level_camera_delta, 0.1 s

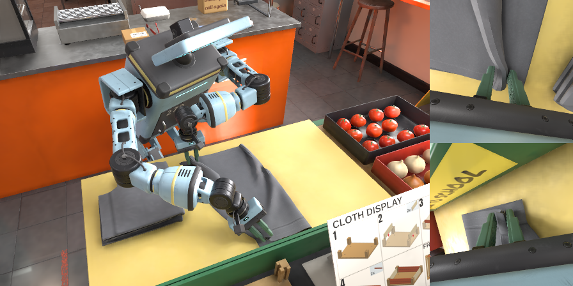R 134 869 592, 63 75 -17, -76 57 -29, 18. L -115 874 952, 4 100 1, -94 4 -35, 24. Base. Camera 1702, -2 64 77, 100 3 0

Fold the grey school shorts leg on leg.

R494496498500500500516 L495499499498501503524
